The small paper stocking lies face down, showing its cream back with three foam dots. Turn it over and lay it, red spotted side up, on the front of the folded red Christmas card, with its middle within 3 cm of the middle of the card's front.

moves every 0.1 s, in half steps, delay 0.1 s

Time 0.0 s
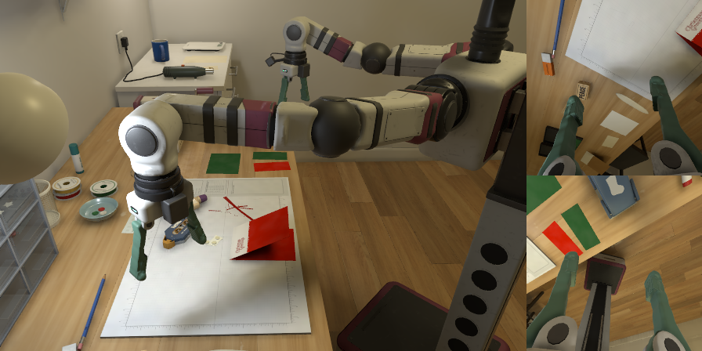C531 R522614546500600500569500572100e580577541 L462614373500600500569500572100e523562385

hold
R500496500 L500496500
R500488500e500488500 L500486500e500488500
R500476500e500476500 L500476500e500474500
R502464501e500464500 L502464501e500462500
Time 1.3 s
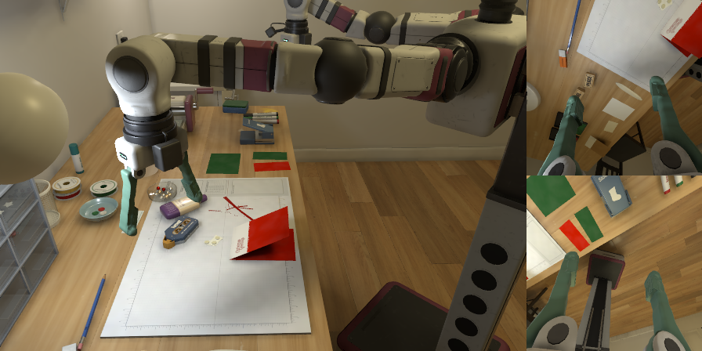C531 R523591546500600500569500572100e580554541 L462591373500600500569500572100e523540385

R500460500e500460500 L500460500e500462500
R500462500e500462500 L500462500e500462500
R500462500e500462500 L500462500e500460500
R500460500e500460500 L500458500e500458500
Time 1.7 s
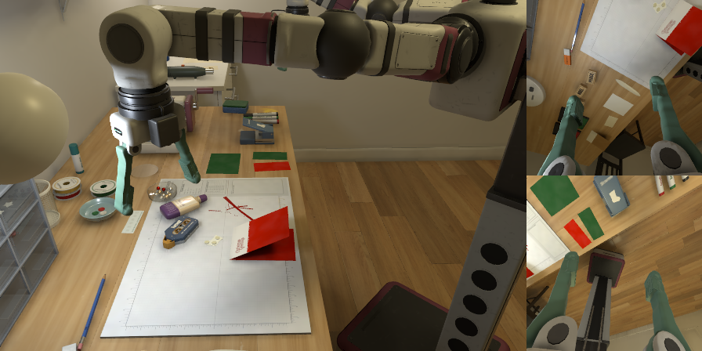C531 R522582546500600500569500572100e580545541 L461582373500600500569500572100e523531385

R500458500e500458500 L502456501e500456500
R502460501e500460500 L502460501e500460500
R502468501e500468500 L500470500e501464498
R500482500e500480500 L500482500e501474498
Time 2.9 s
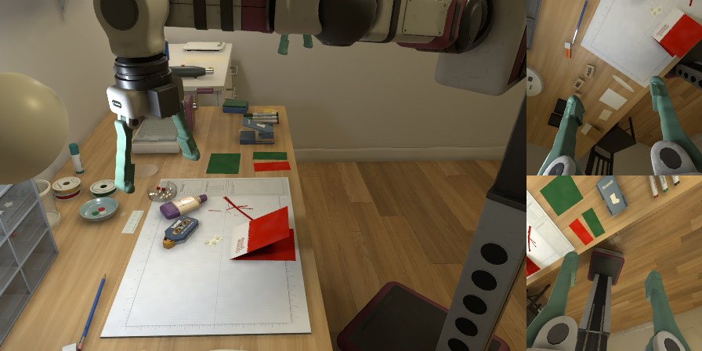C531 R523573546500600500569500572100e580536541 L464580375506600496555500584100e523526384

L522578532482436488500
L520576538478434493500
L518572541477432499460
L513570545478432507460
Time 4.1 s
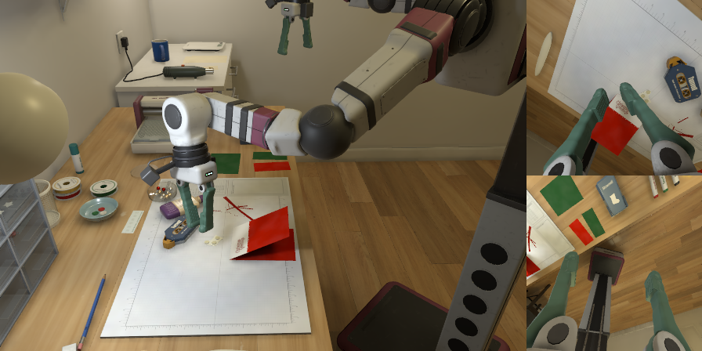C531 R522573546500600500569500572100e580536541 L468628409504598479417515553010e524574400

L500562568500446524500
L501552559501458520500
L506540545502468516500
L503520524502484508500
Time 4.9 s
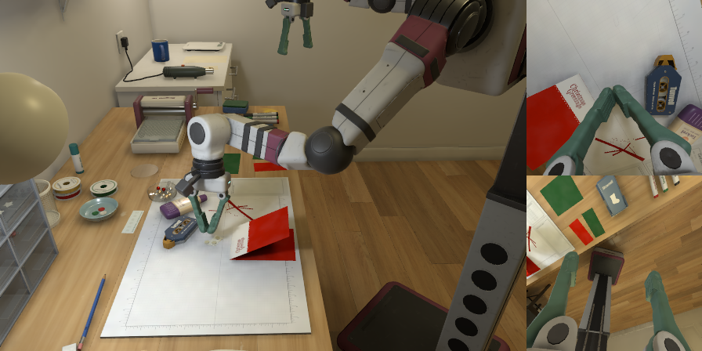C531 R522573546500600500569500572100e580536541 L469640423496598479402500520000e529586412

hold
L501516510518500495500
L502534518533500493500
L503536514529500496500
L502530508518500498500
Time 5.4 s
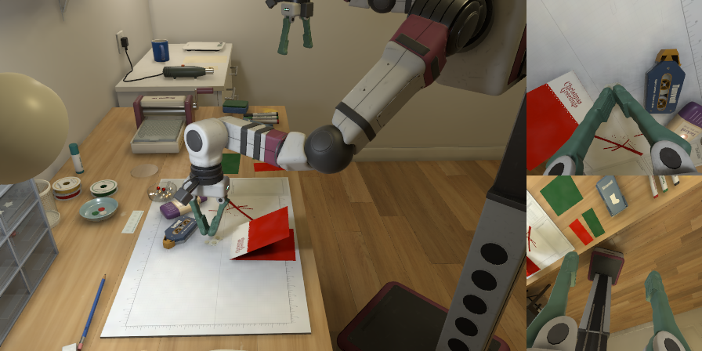C531 R522573546500600500569500572100e580536541 L469645426499600494402500520000e528584409

L501520503508502498500
L501512503
L501506503500500500500
hold
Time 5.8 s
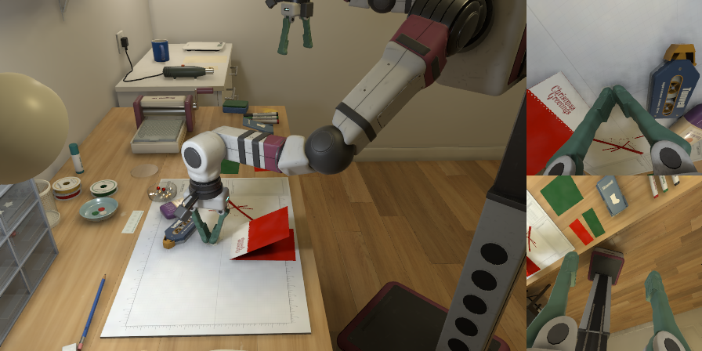C531 R523573546500600500569500572100e580536541 L469649426500600500402500521000e528584410

hold
L502504489500508500500
L505504479500516500500
L507504471501518498500
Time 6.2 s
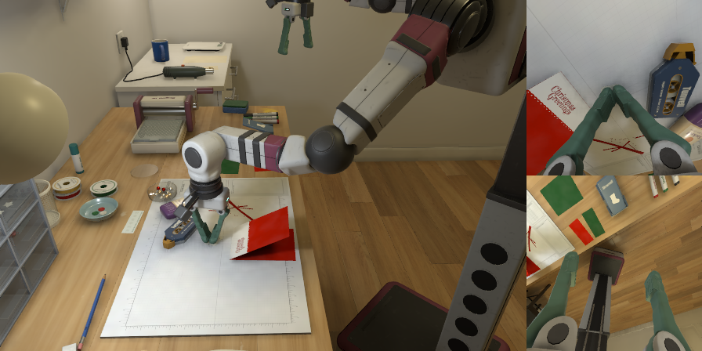C531 R523573547500600500569500572100e580536541 L469649425499600500403500525000e529584408

L507504468500518500500
L505506472498516499500
L505506475498516499500
L505506475500518500500
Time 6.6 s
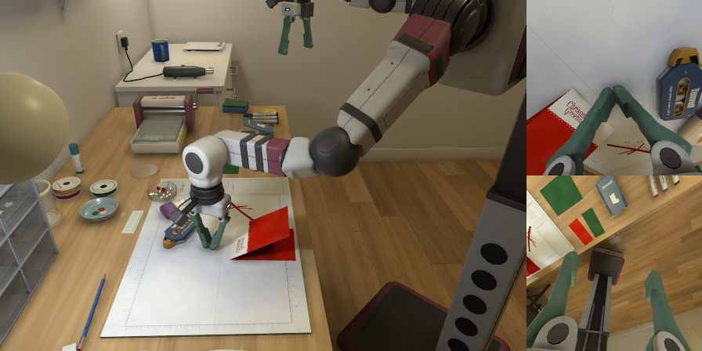C531 R523573546500600500569500572100e580536541 L470649420500600500407500538000e530583404

R498500499 L504506476500518500500
L505506475498518499500
L505506475498518499500
L505506475498518499500
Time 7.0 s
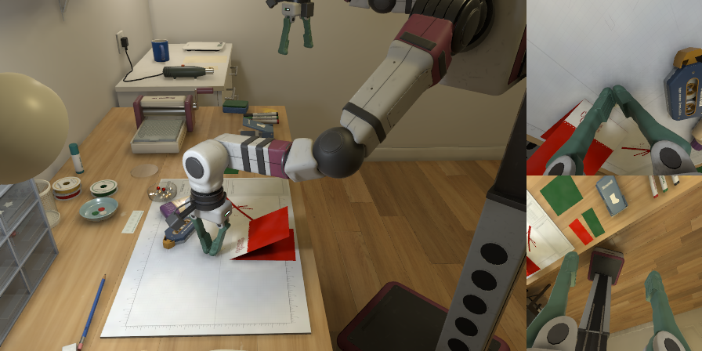C531 R523573547500600500569500572100e580536541 L471649415500600500413500550000e531581400

L505504475500518500500
L503506473500518500500
L502506475498518499500
L504506476498518499500
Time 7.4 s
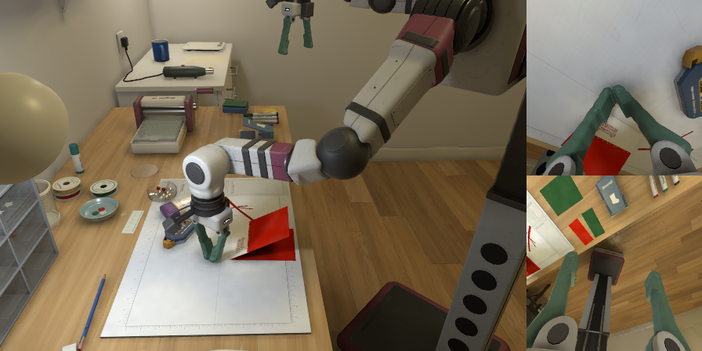C531 R523573546500600500569500572100e580536541 L472649410500600500421499562000e531580397

L504506476500518500500
L505504475500518500500
L503506473498518499500
L504504476500518500500
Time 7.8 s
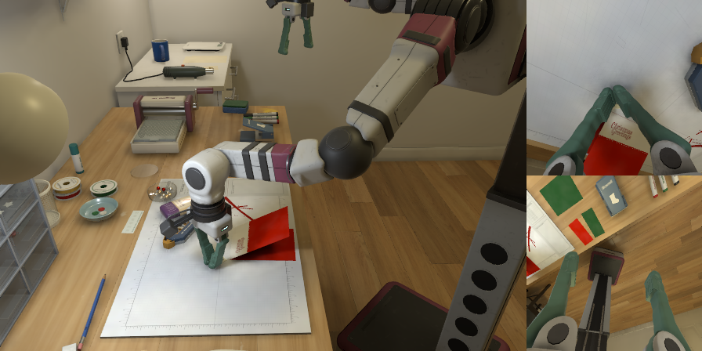C531 R523573547500600500569500572100e580536541 L473649406500600500430500572000e532578394

L506504477500518500500
L504504476498518499500
L504504476498518499500
L509504480500518500500
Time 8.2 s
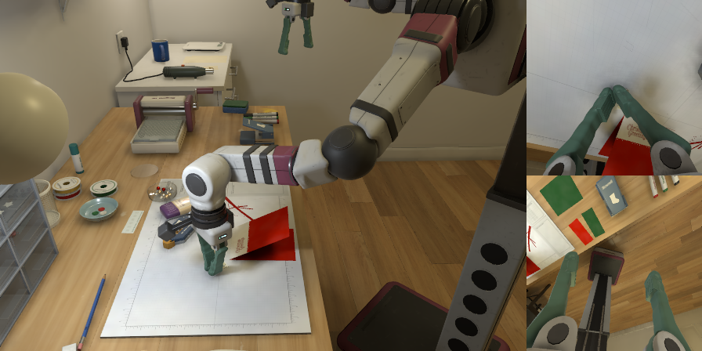C531 R523573547500600500569500572100e580536541 L474649401500600500441500581000e533577392

L515506481500516500500
L519506489498516499500
L525506495498518499500
L527506499500518500500
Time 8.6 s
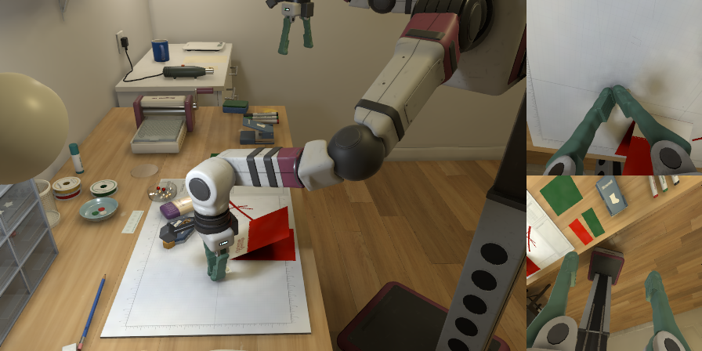C531 R523573547500600500569500572100e580536541 L477649398499600500452500588000e536575387

L526506501501518498500
L526506501499518497500
R498500499 L525504502499518497500
L525506502501518498500
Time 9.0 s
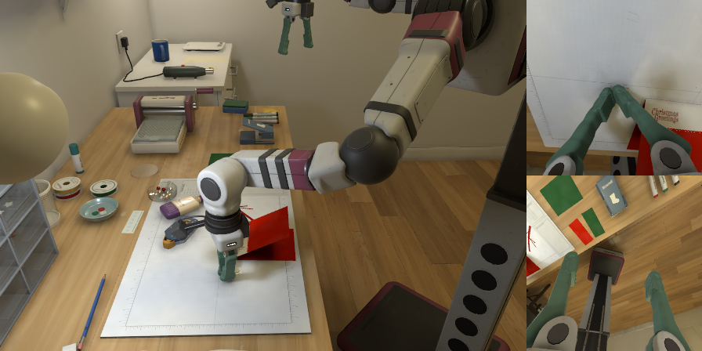C531 R523573546500600500569500572100e580536541 L482649398500600500465500594000e540574384

L523504501500518500500
L524504500500518500500
L522504500500516500500
L510500499499510497500
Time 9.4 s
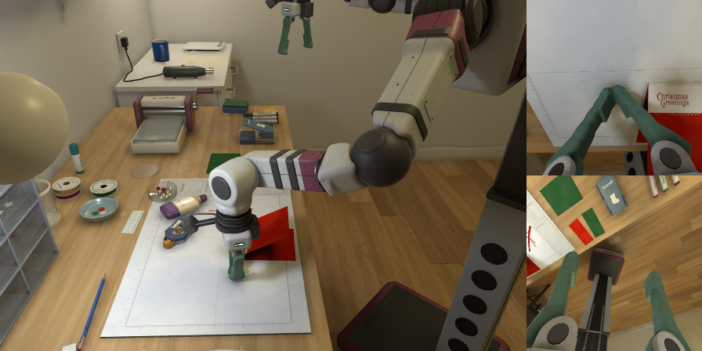C531 R523573546500600500569500572100e580536541 L486649398499600500478500598000e543573380

L496494499499500502500
L484476499495484518500
L483462496490472532500
L492470497493478524500
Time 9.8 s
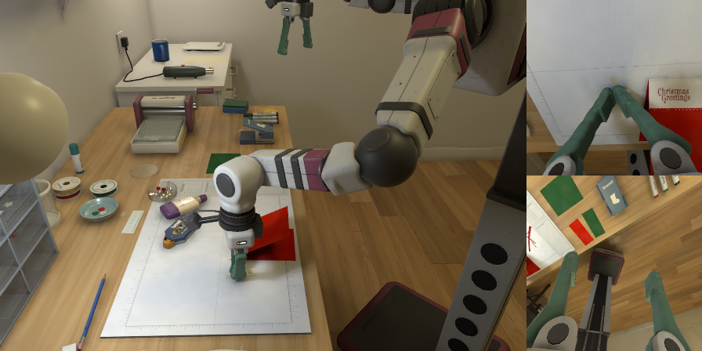C531 R522573546500600500569500572100e580536541 L485646398491600496473501596000e546570376

hold
hold
hold
hold
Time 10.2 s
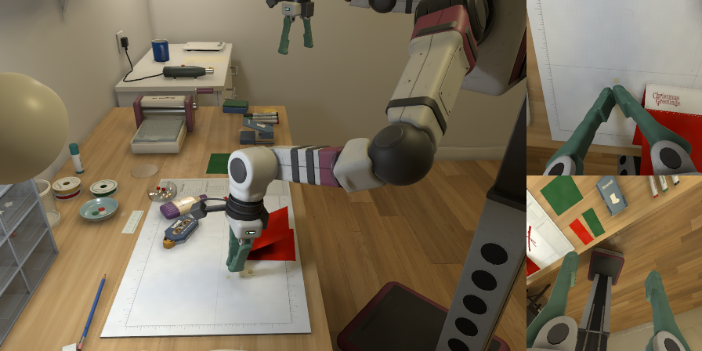C531 R523573546500600500569500572100e580536541 L484643398484598494466500594000e546569375

hold
L508510510506490487500
L512520518511482476500
L510522517509482480500
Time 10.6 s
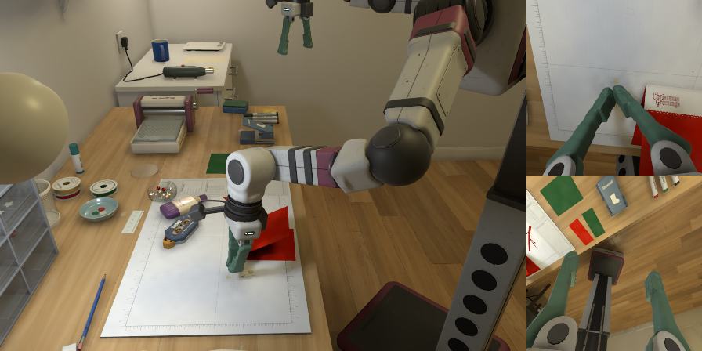C531 R523573546500600500569500572100e580536541 L485645399490599496462500592000e544571378

L508522510506488484500
L504518505
L503512502
L513506499500504500500
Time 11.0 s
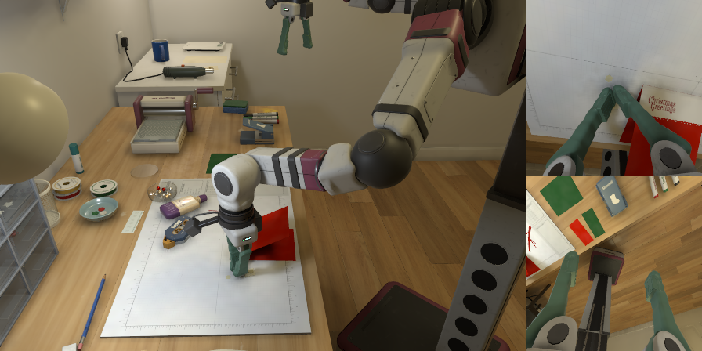C531 R522573546500600500569500572100e580536541 L486649401500600500455500589000e542574382

L526504498500508500500
L530506498500508500500
L530504498501510498500
L528504497501510498500
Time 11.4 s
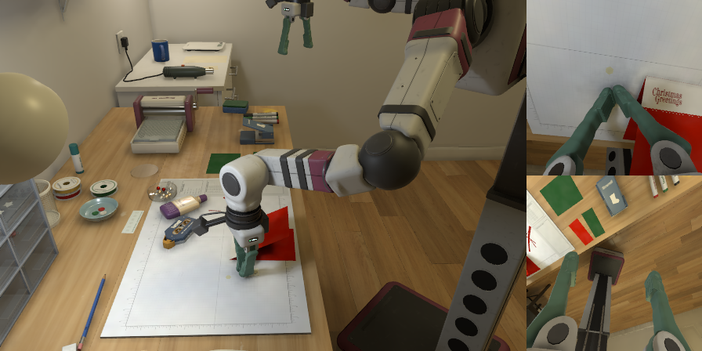C531 R523573546500600500569500572100e580536541 L491649401499600500460500592000e546573378

L526504498500510500500
L526504498501510498500
L523504498501510498500
L523504498500510500500
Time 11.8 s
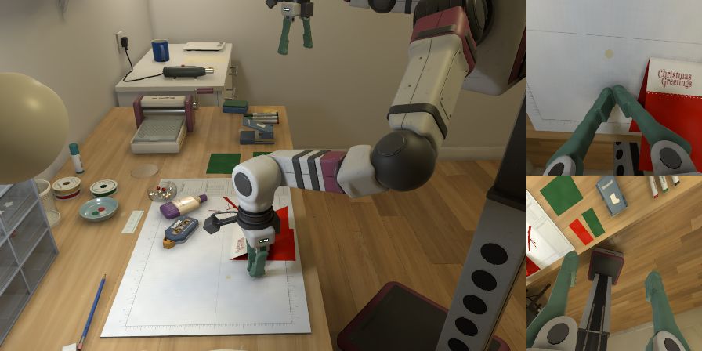C531 R523573546500600500569500572100e580536541 L496649401500600500467500594000e549572376

L524504497498508499500
L526504498499508497500
L524504497501510498500
L524504497500510500500
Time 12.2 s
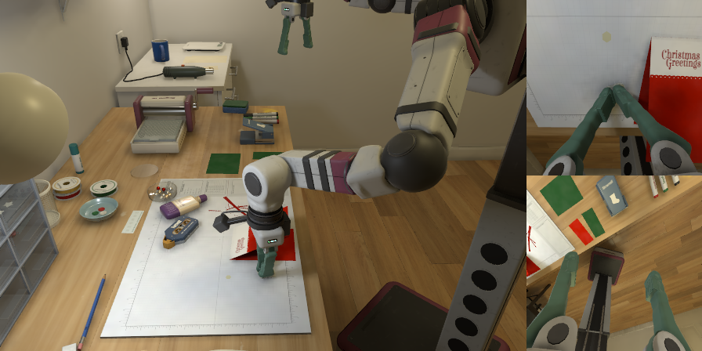C531 R523573546500600500569500572100e580536541 L501649401500600500474500597000e552570373

L524504497500510500500
L523504498501508498500
L523504498501508498500
L524504497
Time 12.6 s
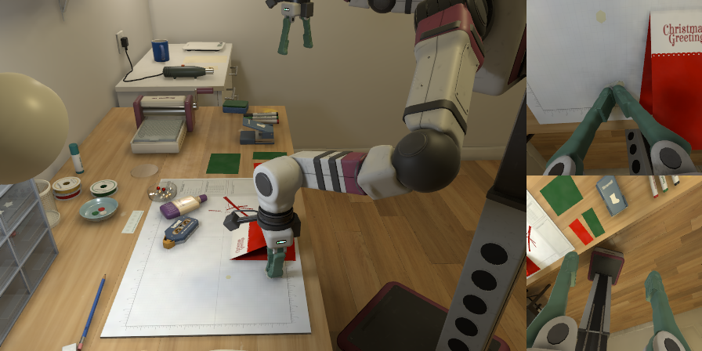C531 R523573546500600500569500572100e580536541 L505649400500600500481500598000e556569371

L523504498
L516504498
hold
hold
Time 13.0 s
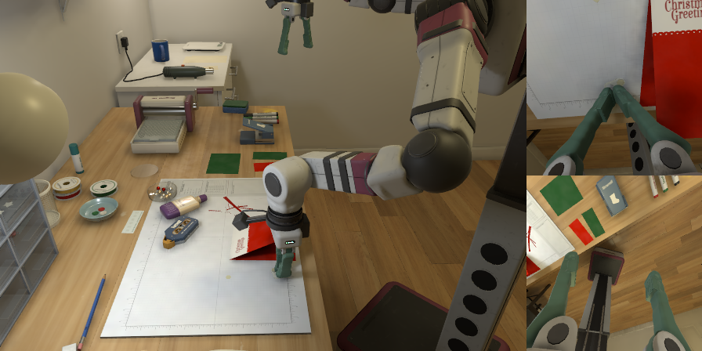C531 R523573546500600500569500572100e580536541 L509649400500600500482500598000e558569370

hold
hold
L510504499
L517504500500498500500
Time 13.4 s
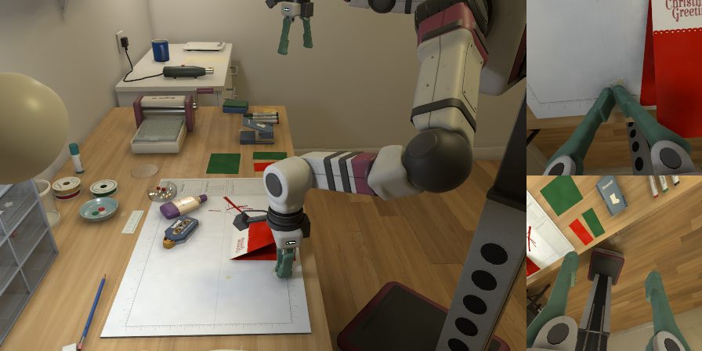C531 R523573546500600500569500572100e580536541 L509649400500600500482500598000e558569370

L520504499
L520504499
L520504499500498500500
L520504499
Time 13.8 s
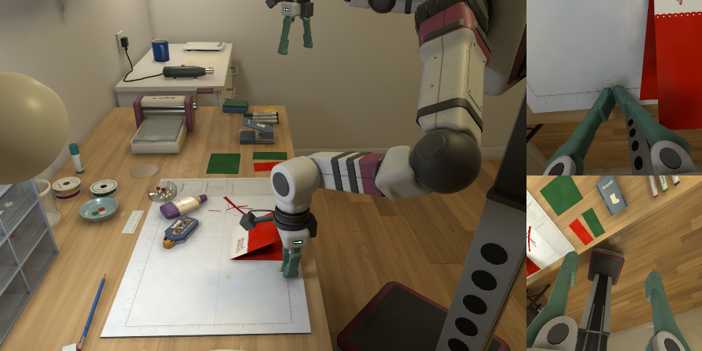C531 R523573546500600500569500572100e580536541 L513649400500600500481500598000e561569369

L522504500
L521504502501498498500
L519504501
L517504500500498500500
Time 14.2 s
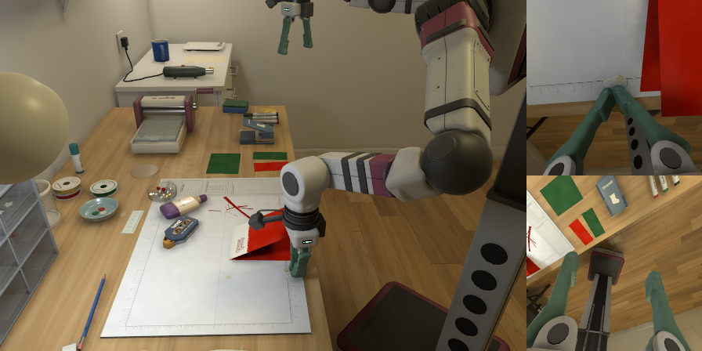C531 R523573546500600500569500572100e580536541 L517649400500600500480500598000e564569368

L508500498
L498496499
L494488498497500512500
L496480499494500527500
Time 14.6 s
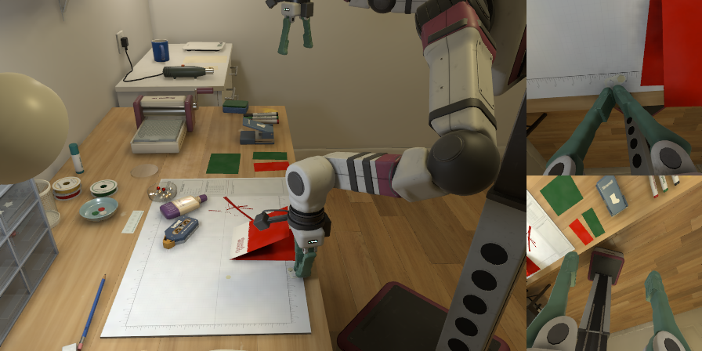C531 R522573546500600500569500572100e580536541 L518648400498600499480500598000e566568368

L497474501493506539500
L496474502493510543500
L497482501495508528500
hold
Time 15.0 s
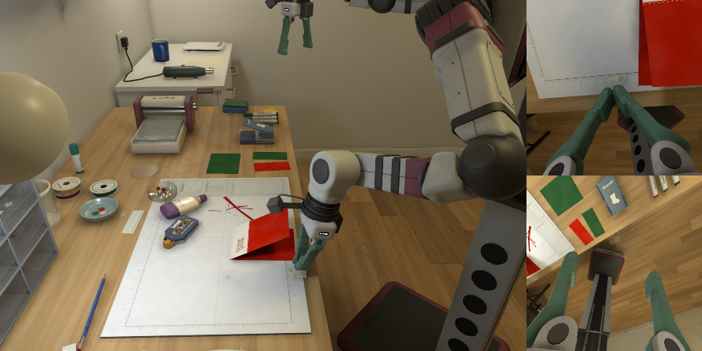C531 R523573546500600500569500572100e580536541 L517643400471596495484500599000e580571368

hold
hold
hold
L502500501499500502500
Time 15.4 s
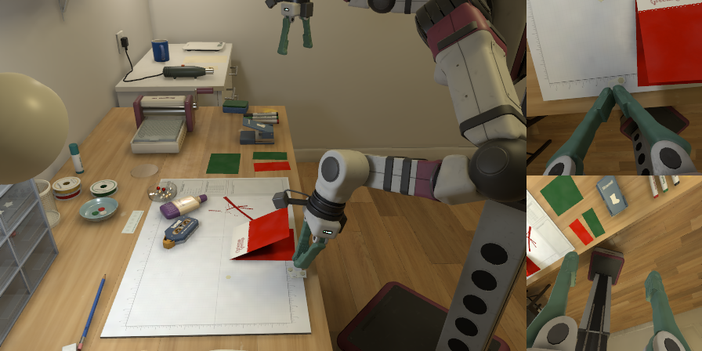C531 R522573546500600500569500572100e580536541 L517643400470595495485500599000e580571368

L499506502502498489500
L493516503506496466500
L489522502506496456500
L490524501506496463500
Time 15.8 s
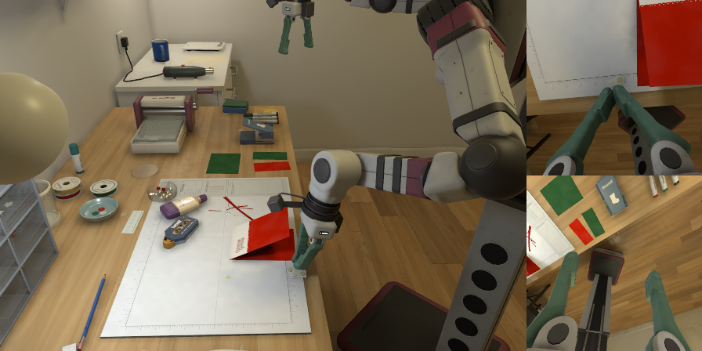C531 R523573546500600500569500572100e580536541 L516645401485599497483500599000e567568368

L496520502504498476500
L503512502502500489500
L507506500501498498500
L510504499500496500500
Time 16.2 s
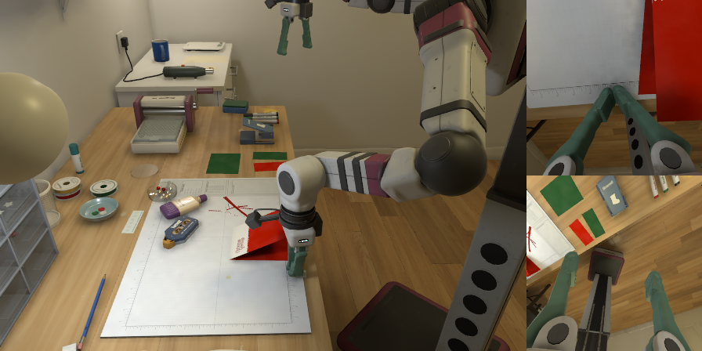C531 R522573546500600500569500572100e580536541 L515649401500600500482500598000e562569369

L511504498500496500500
L511504498500496500500
R500500500 L508502498500496500500
L501498498
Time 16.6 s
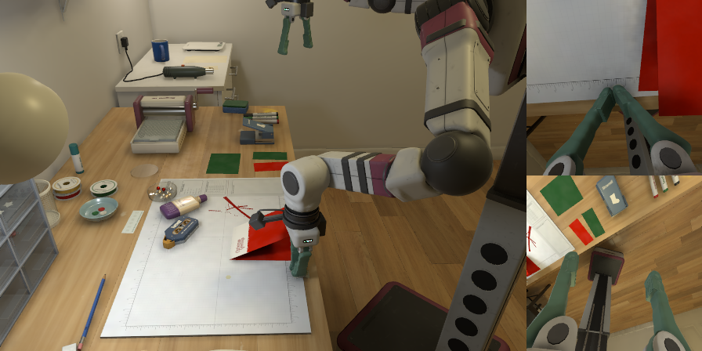C531 R522573546500600500569500572100e580536541 L517649401500600500479500598000e564569369

L497492498498498506500
L496484499497500519500
L497478501492504533500
L497474501491510542500
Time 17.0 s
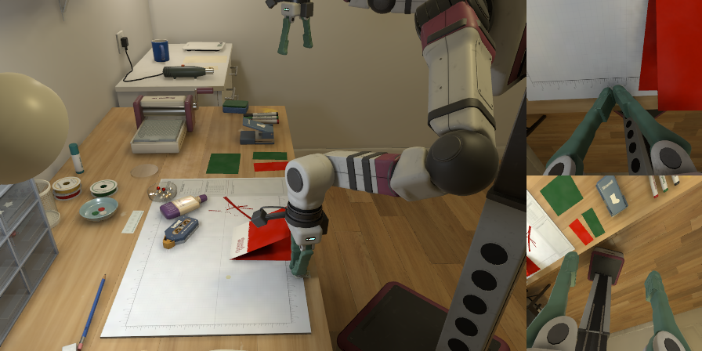C531 R522573546500600500569500572100e580536541 L516647400490599498479500598000e570569368

L496476499494510537500
L498488499497506519500
L497498501498502506500
L497502501
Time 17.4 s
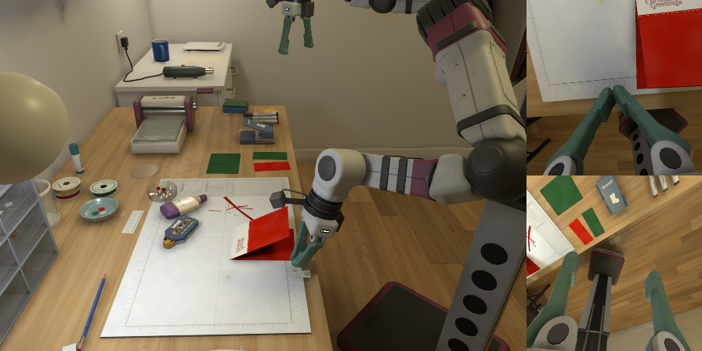C531 R523573546500600500569500572100e580536541 L516643401470595495484500599000e579572369

hold
R500500500 L506500499498492511533
L514498497494480527500
L519498496489474541500
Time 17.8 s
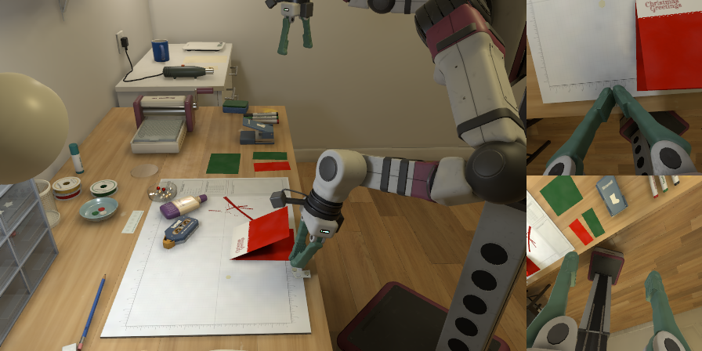C531 R522573546500600500569500572100e580536541 L516643400464593492479500598000e587577373

L521498495485474548500
L517498497483484551500
L513500499483500551500
L510502499483512547500
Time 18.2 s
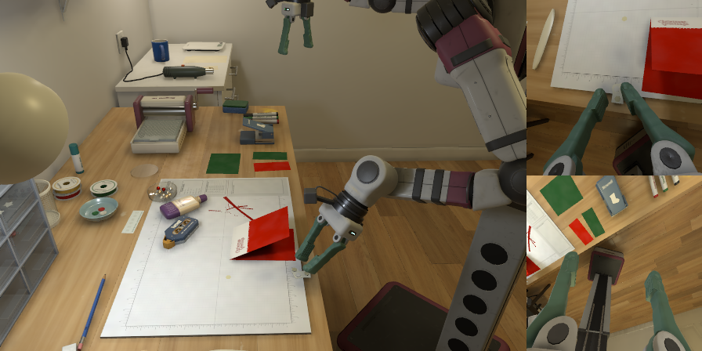C531 R523573547500600500569500572100e580536541 L520642399436573476465500594031e610586392

L509504501488520540500
L505506503491528535500
L503508502495532533500
L504508501498534532500
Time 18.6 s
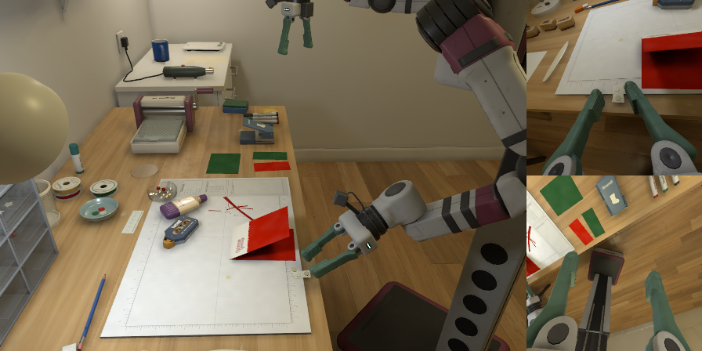C531 R523573546500600500569500572100e580536541 L522643400414548482480501598033e611582387

L500512500499528523500
L496516499
L493512500
L490508501
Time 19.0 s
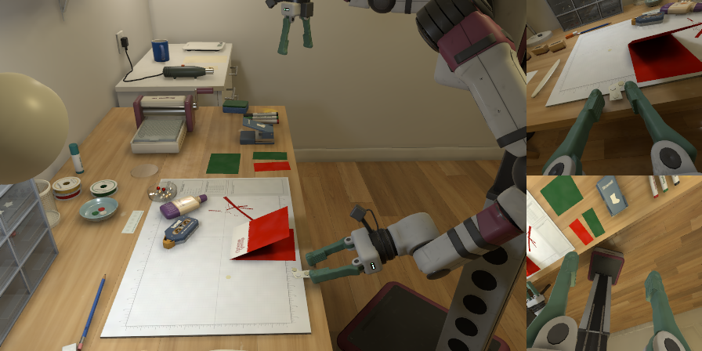C531 R522573546500600500569500572100e580536541 L522647400407536495495500600033e606581383

L490504501
L491500499
hold
L496502499
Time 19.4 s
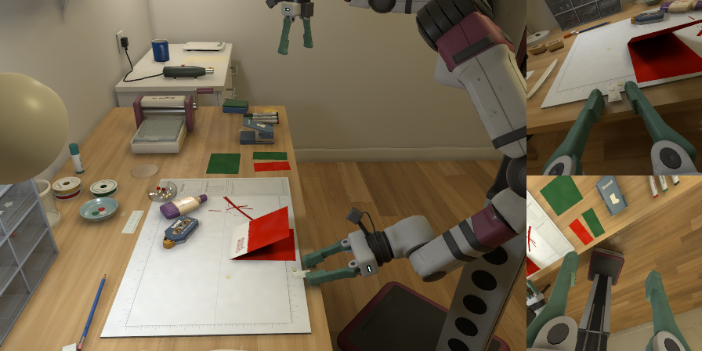C531 R523573546500600500569500572100e580536541 L520647400407536496495500600033e604582383

hold
hold
L498500499500500500486
hold
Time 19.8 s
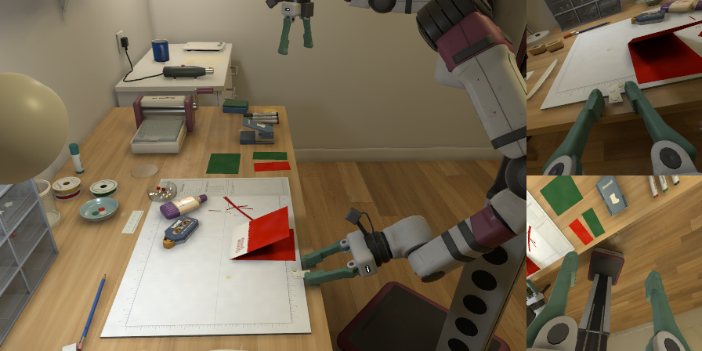C531 R523573546500600500569500572100e580536541 L520647400407536496495500600033e604582383

hold
hold
hold
hold
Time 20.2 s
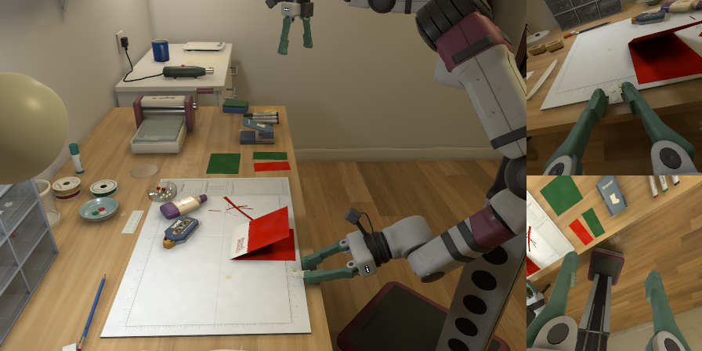C531 R523573546500600500569500572100e580536541 L520647400407536496495500600020e604582383

L500500500500500500497
hold
hold
L502478501500502500496
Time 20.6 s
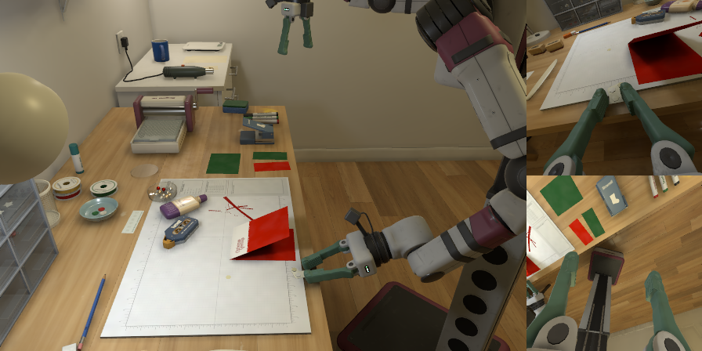C531 R523573546500600500569500572100e580536541 L520647400407536496495500600020e604582383

L502454501493504500509
L499442502464514500500
L496438502435524500500
L494440506420530497500
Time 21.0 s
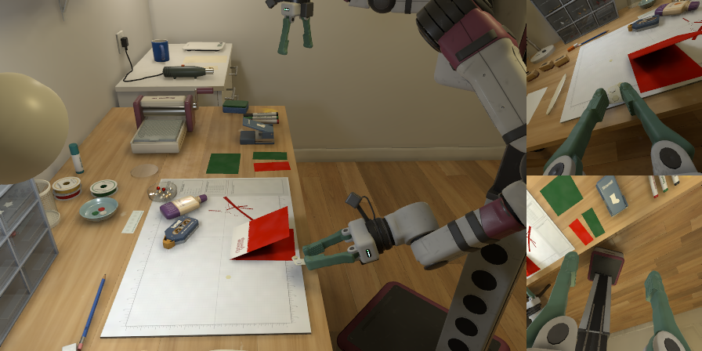C531 R523573546500600500569500572100e580536541 L520636400407536496506526596020e608576379

L493444507415534494500
L489454509420534490500
L487462513426532489500
L484468516430532489500
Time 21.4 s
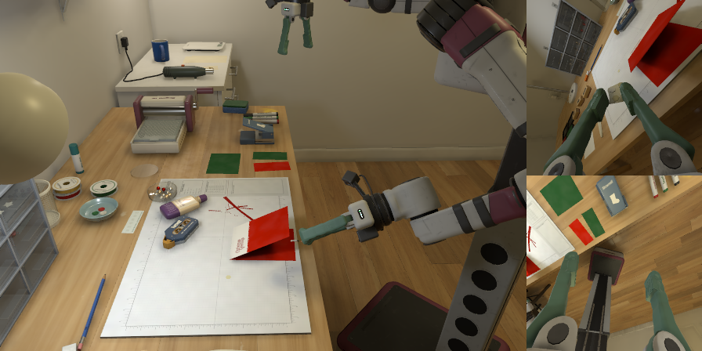C531 R522573546500600500569500572100e580536541 L517625403409541497531573561020e610572377

L483474518436532488500
L482480519440530486500
L481484521440532486500
L480488523441534484500
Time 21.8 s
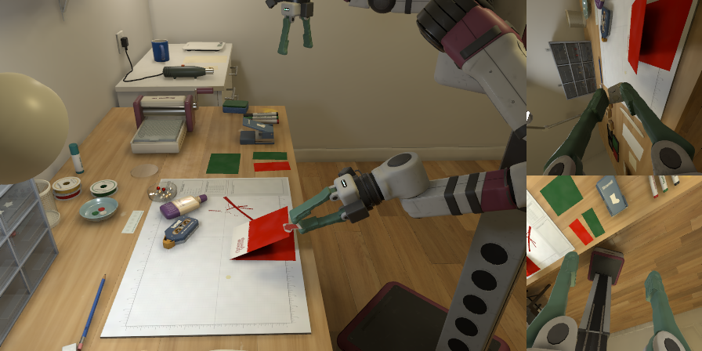C531 R523573546500600500569500572100e580536541 L513620407413549497549586512020e611575380

L477490523439536483500
L471494529433544481500
L465500534427552480500
L463506538427556480500
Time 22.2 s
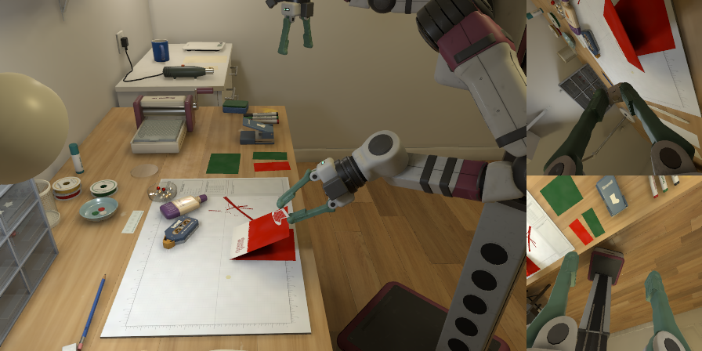C531 R523573546500600500569500572100e580536541 L507619413420560498554570454020e602583383

L464510536429558481500
L465516534431560485500
L468522534433560489500
L472528527435560493500
